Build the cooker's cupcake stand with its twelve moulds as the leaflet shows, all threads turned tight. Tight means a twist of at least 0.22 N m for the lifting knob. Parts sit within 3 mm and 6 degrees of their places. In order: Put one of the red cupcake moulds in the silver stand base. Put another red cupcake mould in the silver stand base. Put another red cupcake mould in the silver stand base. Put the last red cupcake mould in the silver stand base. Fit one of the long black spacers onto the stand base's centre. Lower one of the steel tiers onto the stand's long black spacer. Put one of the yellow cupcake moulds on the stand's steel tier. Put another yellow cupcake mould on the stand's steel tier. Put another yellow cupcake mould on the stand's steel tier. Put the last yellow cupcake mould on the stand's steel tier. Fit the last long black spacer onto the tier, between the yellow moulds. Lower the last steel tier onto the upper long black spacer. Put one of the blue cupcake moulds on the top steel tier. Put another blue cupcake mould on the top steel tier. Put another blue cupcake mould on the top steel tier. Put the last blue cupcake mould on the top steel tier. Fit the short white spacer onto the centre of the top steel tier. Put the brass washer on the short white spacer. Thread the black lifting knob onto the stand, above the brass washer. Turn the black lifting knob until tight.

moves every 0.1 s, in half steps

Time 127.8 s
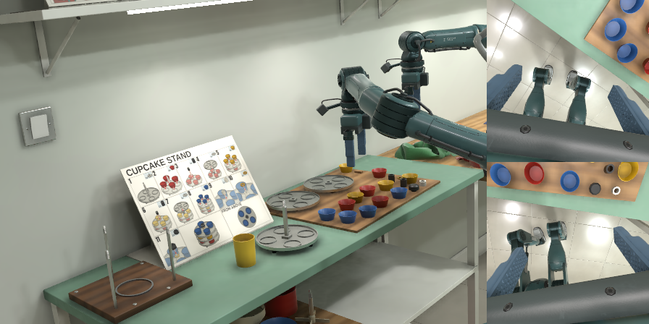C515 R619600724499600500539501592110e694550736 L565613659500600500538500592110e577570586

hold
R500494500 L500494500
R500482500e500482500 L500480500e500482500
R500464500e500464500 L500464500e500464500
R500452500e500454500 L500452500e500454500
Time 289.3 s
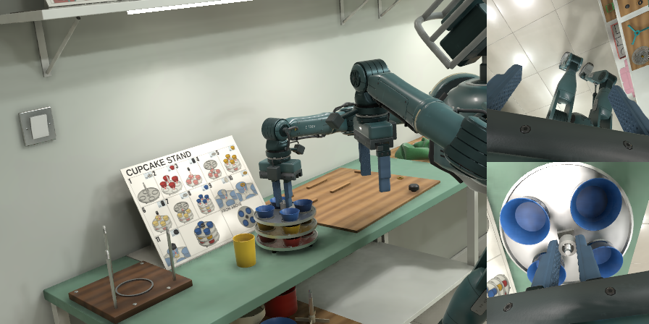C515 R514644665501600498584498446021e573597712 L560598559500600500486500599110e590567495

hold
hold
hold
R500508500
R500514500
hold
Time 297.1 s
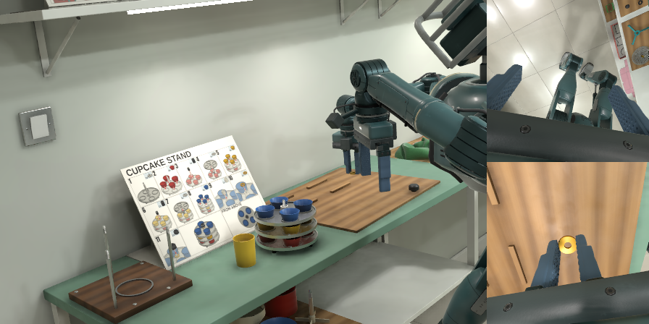C515 R570644728501600501582500443021e641588752 L560598559500600500486500599110e590566495

R416482408499498501500
R416482408
R418484407500498500500
R415484407
R415484407500498500500
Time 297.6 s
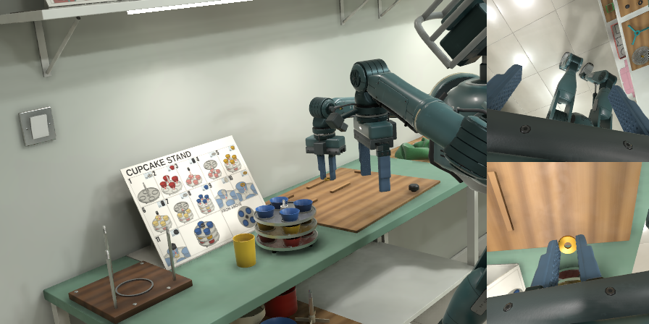C515 R550640706501600500583499444021e608594745 L560598559500600500486500599110e590566495

R416484406501496501500
R418484407
R420488410499498501500
R425490417499498501500
R433496428
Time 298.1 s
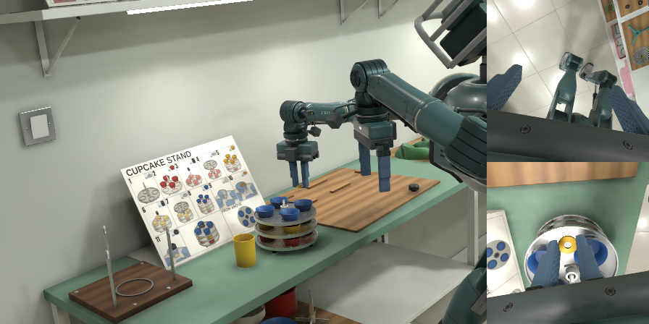C515 R526636679501600500584499446021e582595725 L560598559500600500486500599110e590566495

R445500439
R456504454
R469502466
R483502483
R494500494
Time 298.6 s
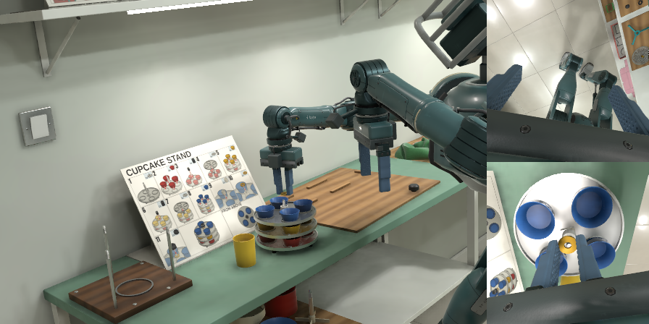C515 R515636667501600500584500446021e573594713 L560598559500600500486500599110e590566495

hold
R500500500
hold
R499504499
R497506494
R496508493
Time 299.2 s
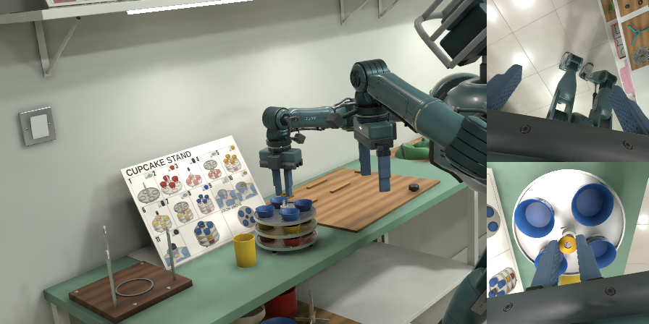C515 R515637666500600500584500446021e573594712 L560598559500600500486500599110e590566495

R496508493
R497508494
R499508496
R499510499
R499510499
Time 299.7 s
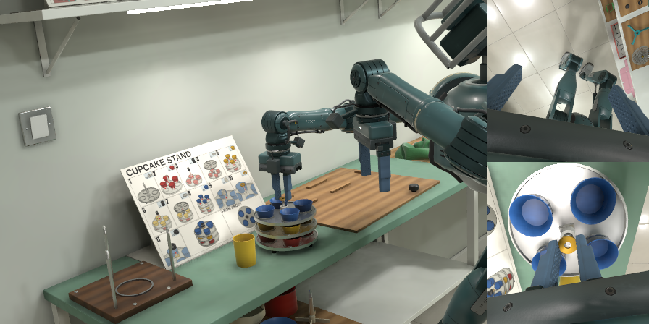C515 R514639665500600500584500446021e572595711 L560598559500600500486500599110e590566495

R500510500
R500510500
R500510500
R500510500
R500510500
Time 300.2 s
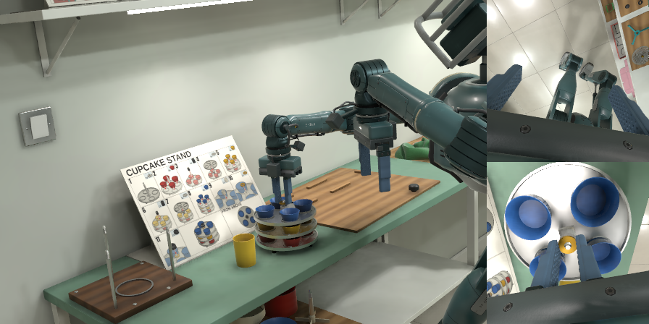C515 R514642665500600500584500446021e572596711 L560598559500600500486500599110e590566495

R500510500
R500510500
R500510500
hold
hold
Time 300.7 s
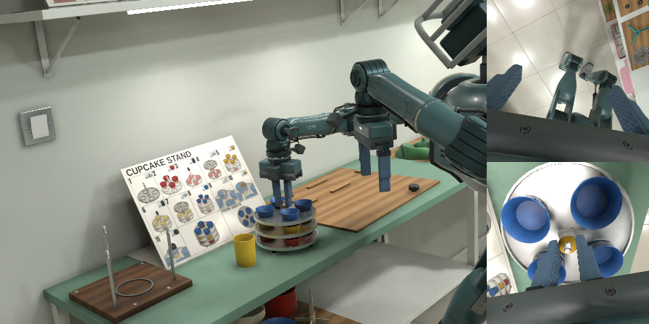C515 R514644665500600500584500446021e573597711 L560598559500600500486500599110e590566495

hold
hold
R500502500500500500510
R499502501500500500509
hold
R500500500
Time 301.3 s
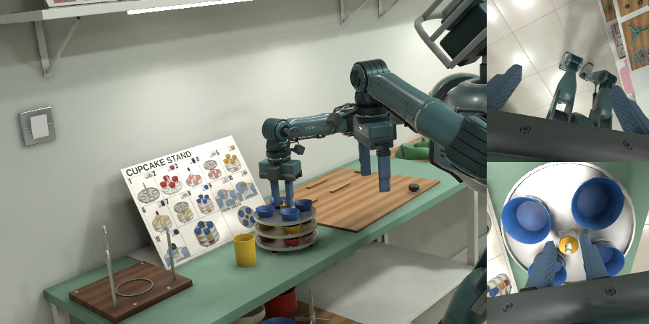C515 R514644665500600500584500446030e573597711 L560598559500600500486500599110e590566495

R504482501
R507450504
R528440522500498500500
R567464549500494500500
R595494572500490500500
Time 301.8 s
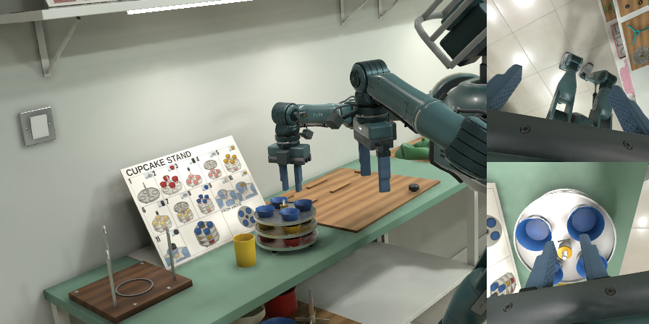C515 R524635672500600500586500449030e577594719 L560598559500600500486500599110e590566495

R605510579500488500500
R606516580499486499518
R605518579500484497500
R605518579500482497500
R606518577500482497500
